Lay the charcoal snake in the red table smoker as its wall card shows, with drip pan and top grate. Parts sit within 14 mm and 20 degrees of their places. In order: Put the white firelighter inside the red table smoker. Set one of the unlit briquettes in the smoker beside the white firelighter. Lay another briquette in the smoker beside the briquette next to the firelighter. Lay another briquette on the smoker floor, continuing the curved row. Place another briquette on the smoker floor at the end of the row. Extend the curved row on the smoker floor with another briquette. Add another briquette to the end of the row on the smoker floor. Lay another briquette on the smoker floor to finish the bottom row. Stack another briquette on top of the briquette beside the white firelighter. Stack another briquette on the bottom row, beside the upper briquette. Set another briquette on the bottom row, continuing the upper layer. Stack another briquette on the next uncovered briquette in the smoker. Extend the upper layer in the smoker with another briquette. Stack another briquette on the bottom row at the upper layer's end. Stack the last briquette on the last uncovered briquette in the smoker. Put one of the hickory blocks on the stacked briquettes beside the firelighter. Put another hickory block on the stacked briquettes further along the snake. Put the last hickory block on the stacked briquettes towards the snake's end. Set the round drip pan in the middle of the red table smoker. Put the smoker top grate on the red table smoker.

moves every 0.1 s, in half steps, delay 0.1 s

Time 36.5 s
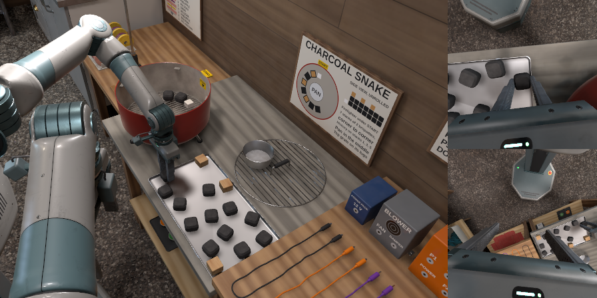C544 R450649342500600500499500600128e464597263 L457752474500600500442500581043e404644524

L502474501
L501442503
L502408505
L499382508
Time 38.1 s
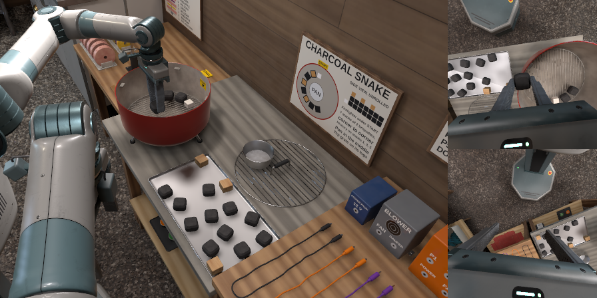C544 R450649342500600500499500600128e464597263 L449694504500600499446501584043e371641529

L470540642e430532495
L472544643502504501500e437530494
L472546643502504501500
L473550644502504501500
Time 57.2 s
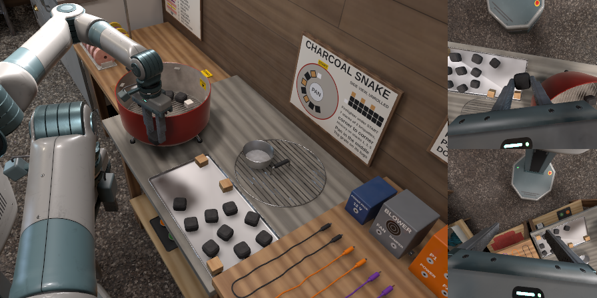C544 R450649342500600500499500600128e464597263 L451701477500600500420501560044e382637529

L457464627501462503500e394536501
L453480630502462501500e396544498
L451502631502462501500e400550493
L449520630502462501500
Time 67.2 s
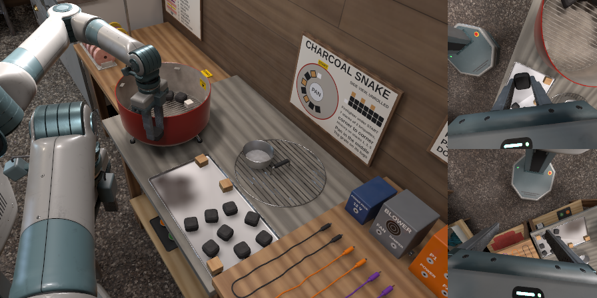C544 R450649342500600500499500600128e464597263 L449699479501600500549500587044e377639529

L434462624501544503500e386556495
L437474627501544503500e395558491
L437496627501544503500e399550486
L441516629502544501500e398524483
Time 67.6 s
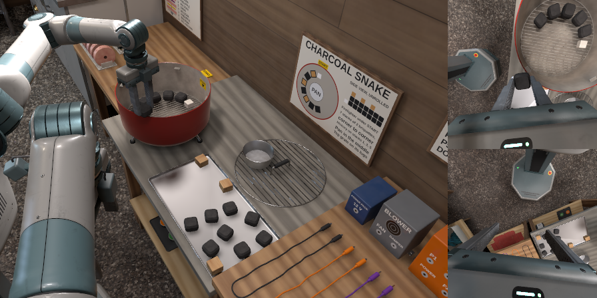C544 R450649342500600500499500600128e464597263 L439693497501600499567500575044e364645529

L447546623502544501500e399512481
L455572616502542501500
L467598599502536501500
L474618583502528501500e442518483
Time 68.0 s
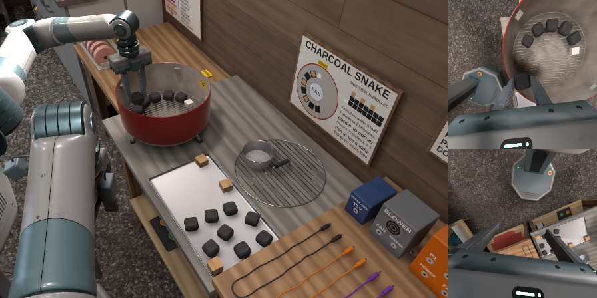C544 R450649342500600500499500600128e464597263 L429700519500600499584501554044e347649526

L481628562e452516485
L487632544503508499500e460516487
L493622530e467510490
L496606518e477510492
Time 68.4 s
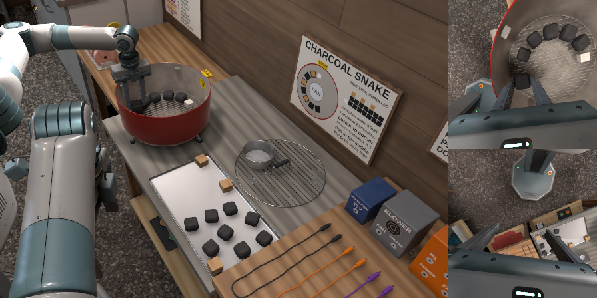C544 R450649342500600500499500600128e464597263 L425720528500600499589501545044e344650525

L500584511e481508494
L501564507e481508494
L503540503
hold
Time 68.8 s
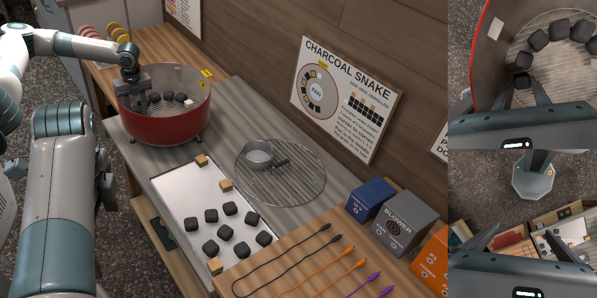C544 R450649342500600500499500600128e464597263 L425732530500600500589500545044e345651525

hold
hold
hold
hold
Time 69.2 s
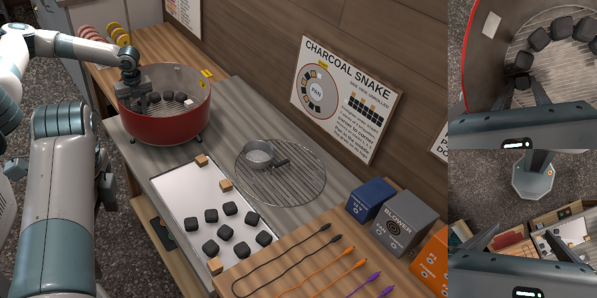C544 R450649342500600500499500600128e464597263 L425734530500600500589500545044e345651525

hold
L501506503
hold
hold
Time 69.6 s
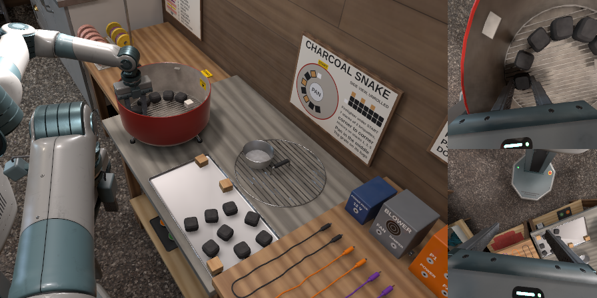C544 R450649342500600500499500600128e464597263 L425734530500600500589500545044e345651525

L503506503500502500511
hold
hold
hold
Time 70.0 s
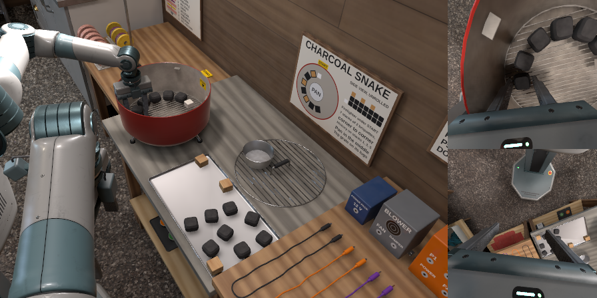C544 R450649342500600500499500600128e464597263 L425734530500600500590500545055e345651525

L504496502
L505478498
L515450491
L530422483e492496499
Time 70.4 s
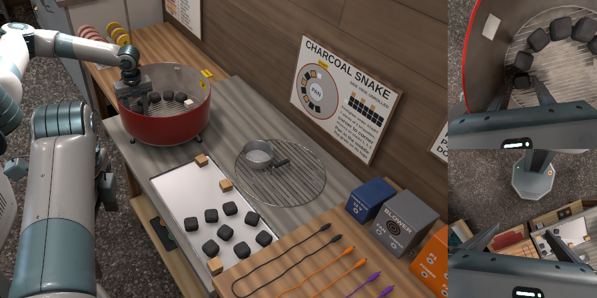C544 R450649342500600500499500600128e464597263 L425732530500600500590499544055e345650525

L547406468e515492505
L563400458e535492509
L576406446
L586412440
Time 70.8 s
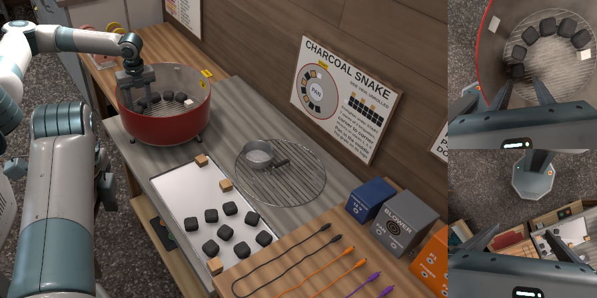C544 R450649342500600500499500600128e464597263 L432716524501600501590499544055e352648527

L593422434
L596430431497502501500
L599444424
L602460418
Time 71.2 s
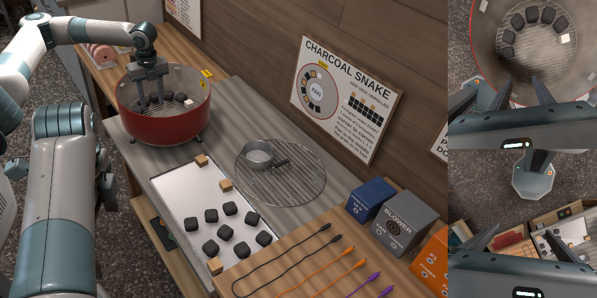C544 R450649342500600500499500600128e464597263 L447702513500600500590500544055e369641529

L603480410500502500503
L603500406500504500500
L599518404
L598534403e613464478
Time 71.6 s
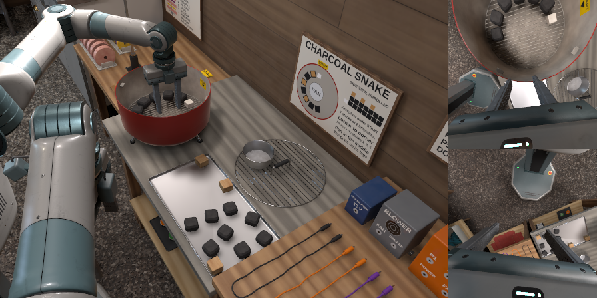C544 R450649342500600500499500600128e464597263 L464699498500600501590500543058e389635528

L593548403498502499500e610474474
L588558406e611474466
L583568408498504499500e608488463
L580574409e609494456
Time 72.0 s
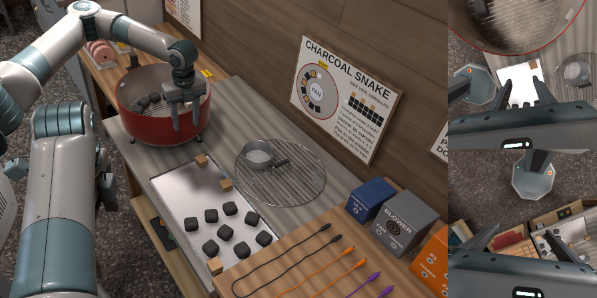C544 R450649342500600500499500600128e464597263 L477704484500600500591500542058e405632524

L577580410
L575584411498502499500
L573586410
L572588412498504499500
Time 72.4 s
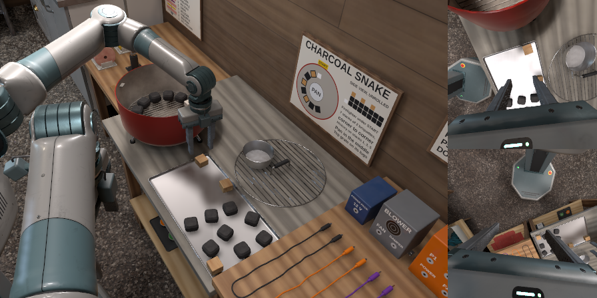C544 R450649342500600500499500600128e464597263 L489717468499600500591501541058e423633516

L572588412
L574588412e596526427
L571588413499502497500e592530421
L570586415e587532418
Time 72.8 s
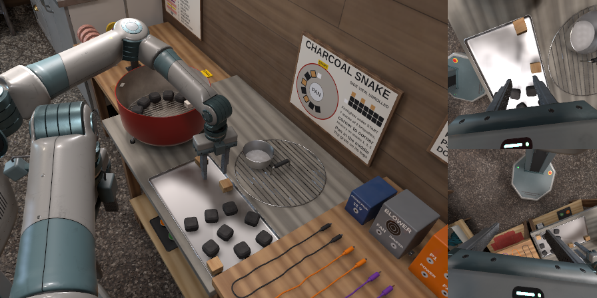C544 R450649342500600500499500600128e464597263 L503732452499600500592501539058e444639502

L561578426501502498500
L549562443
L534542463
L519524482
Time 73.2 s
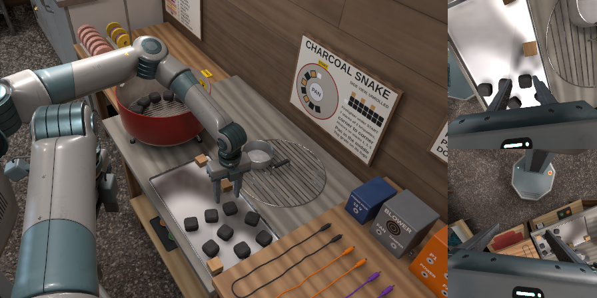C544 R450649342500600500500500600128e464596264 L511743440499600500592501538058e453645492

hold
hold
hold
hold
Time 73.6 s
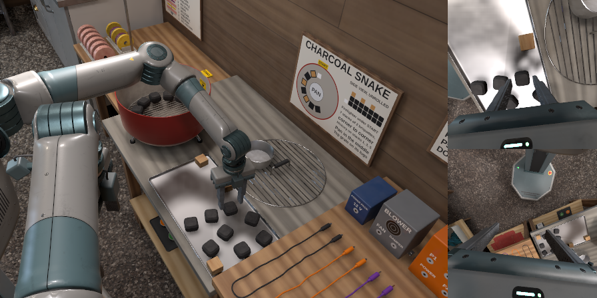C544 R450649343500600500500500600128e464596264 L513746438500600500593500538058e456646490

hold
hold
L508506501
hold
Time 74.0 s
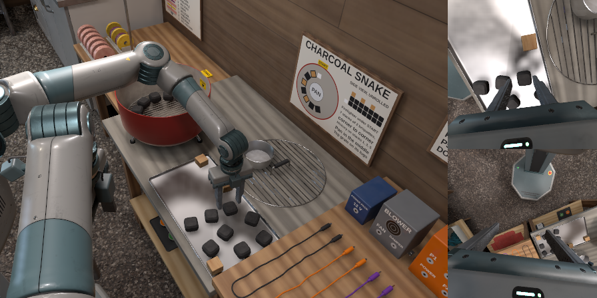C544 R449649342500600500499500600128e463596263 L512745438500600500592500538058e454646490

L508506501
hold
hold
hold
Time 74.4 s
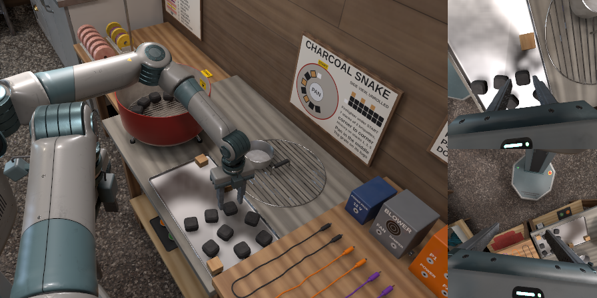C544 R450649342500600500500500600128e464597264 L514746438500600500592500538058e456647489

hold
L499522502
L498540504498500499500
L498546504
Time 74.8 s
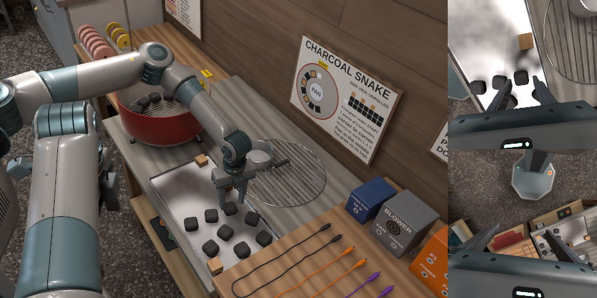C544 R450649342500600500500500600128e464596264 L514747438500600500593500538058e456648490

L500538504
L504526502
L504516502
hold
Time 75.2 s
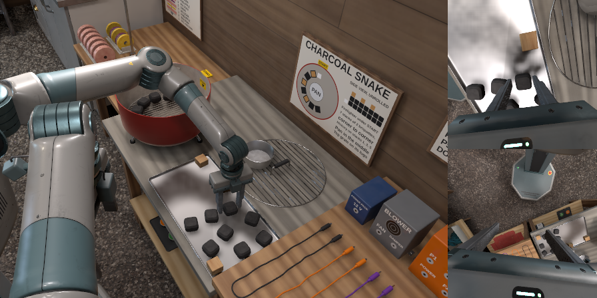C544 R449649342500600500499500600128e463596264 L513752438500600499592500538057e455651489

hold
hold
L504506502499500502477
hold
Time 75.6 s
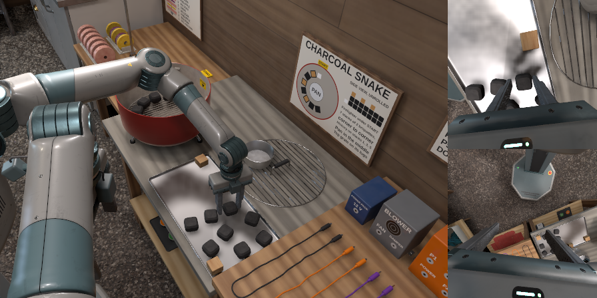C544 R449649342500600500499500600128e464597264 L513752438500600499592500538058e455651489

hold
hold
L501502503
L501486503
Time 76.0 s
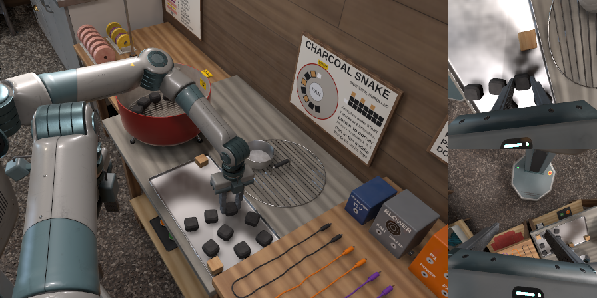C544 R450649342500600500500500600128e464596264 L514752438500600499593501538043e456651489

L499464506e499462508
L492430514
L482404525
L469390541
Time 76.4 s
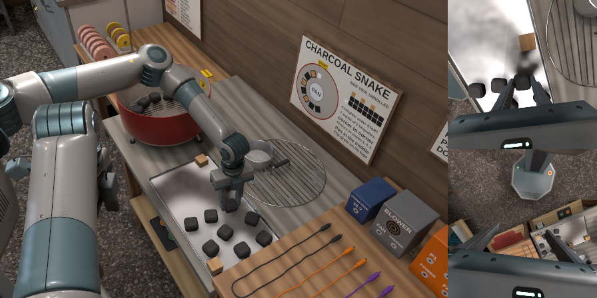C544 R450649342500600500500500600128e464596264 L513747439500600499592500538043e455647491

L458388556500498500500
L445396570499492502500e428432569
L437404577501486503500
L431414586501482503500
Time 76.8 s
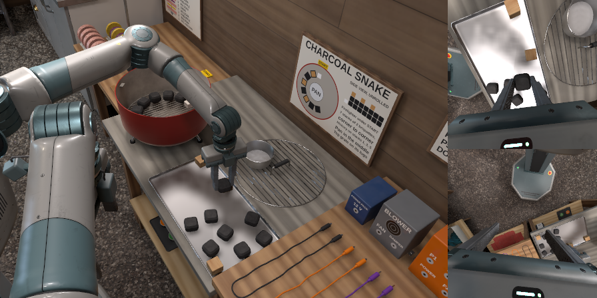C544 R449649342500600500499500600128e463597264 L504726448501600499592499540043e441635504

L428420588501480503500
L426428594499480502500
L422434597498478504500
L419440600498478504500
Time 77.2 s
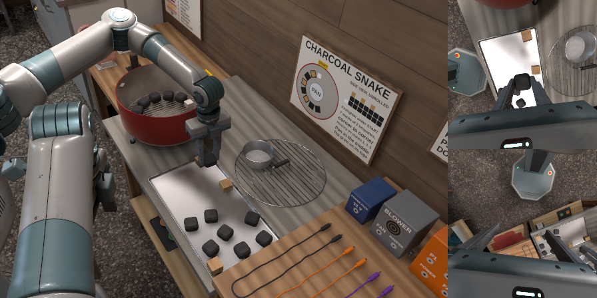C544 R449649342500600500499500600128e464597263 L494714460501600500587499549043e429631513

L417442599501478503500
L414446600501478503500
L412450599501478503500
L411456603499478502500
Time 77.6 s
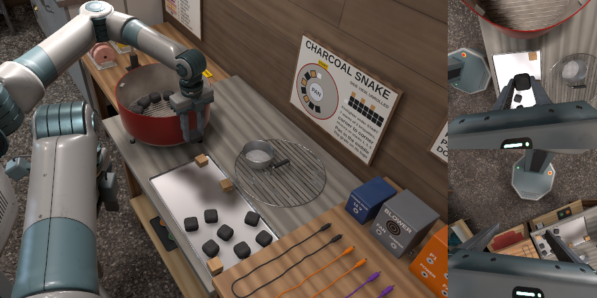C544 R450649342500600500499500600128e464597263 L479702479501600499580500560043e404632524

L409460602499478502500
L406470603499478502500
L403480601501478503500
L401498600501478503500
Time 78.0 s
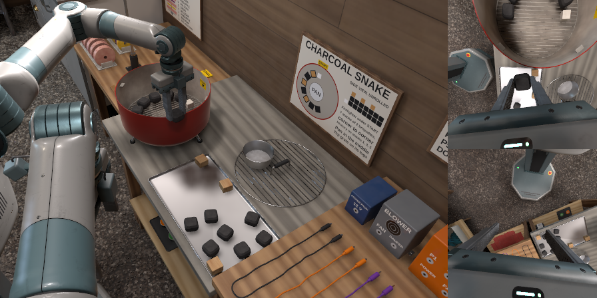C544 R450649342500600500499500600128e464597263 L463695495501600499571500570043e383636529

L399518595501478503500e370548501
L403546586501478503500e373554496
L410572574499480502500e380554490
L423598560499484502500e395548486
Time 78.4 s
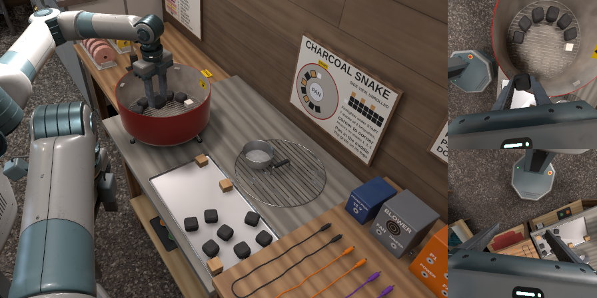C544 R450649342500600500499500600128e464597263 L446698510500600499562500578043e364644529

L437616549499488502500e406538485
L454626534e430526486
L469628526e444522488
L482618516
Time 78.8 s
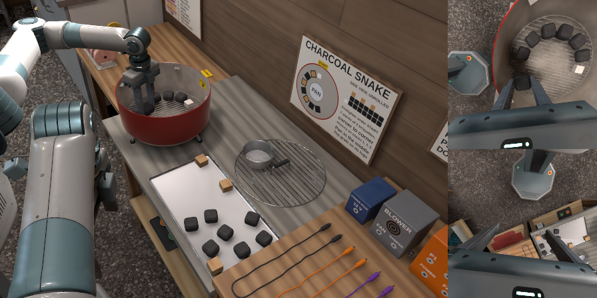C544 R450649342500600500499500600128e464597263 L435716518499600499557501582043e354648527

L491602509
L496582505
L498562504
L499538502
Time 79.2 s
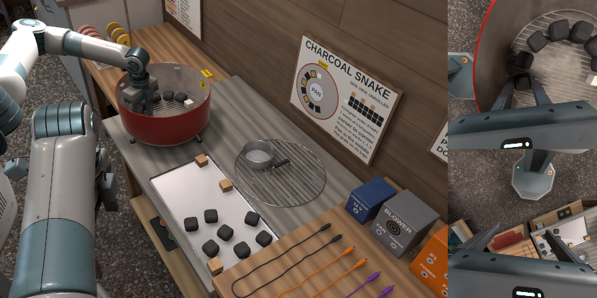C544 R450649342500600500499500600128e464597263 L433732519499600499557501582043e354648527

hold
L502510501500498500500
hold
hold
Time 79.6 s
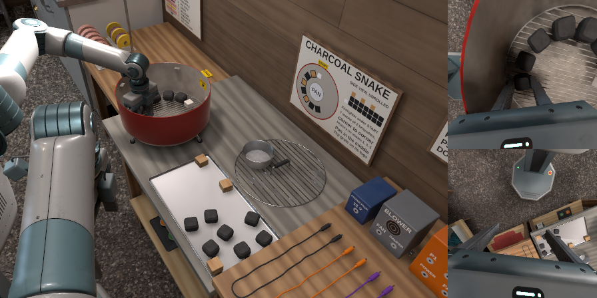C544 R450649342500600500499500600128e464597263 L433735519500600500557500582043e354648527

hold
L501506503500500500511
hold
hold
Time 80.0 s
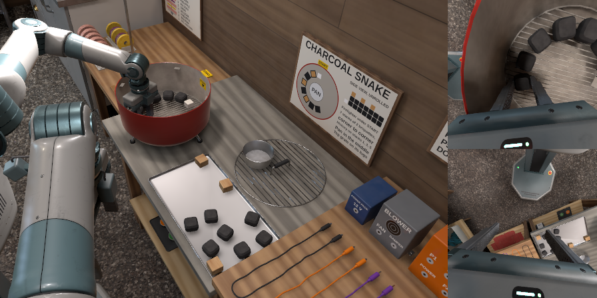C544 R450649342500600500499500600128e464597263 L433735519500600500556500583055e354648527

hold
L504494502
L502478501
L504448500e468512493
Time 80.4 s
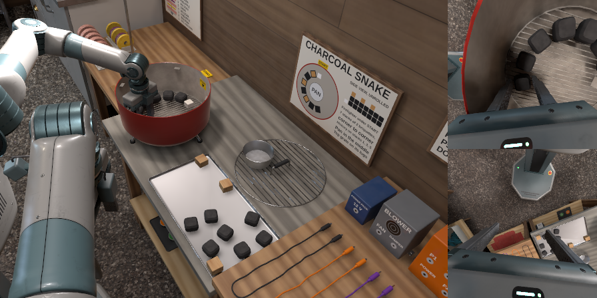C544 R450649342500600500499500600128e464597263 L433734519500600500556500583054e354648527

L508418497e475512493
L518394493497502501500e488504497
L529382489e508496501
L546382481499506502500e530486507
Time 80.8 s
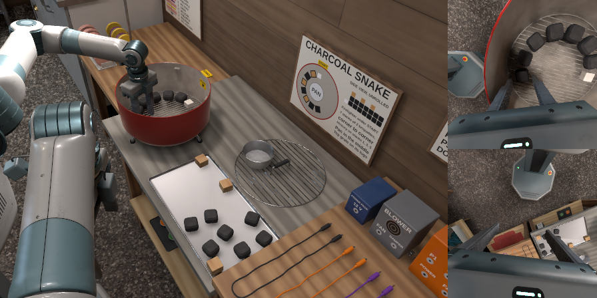C544 R450649342500600500499500600128e464597263 L435720518501600500556500583054e353649527

L565390472499512502500e557478510
L586408459499518502500
L603430451499522502500
L615456444500526500500
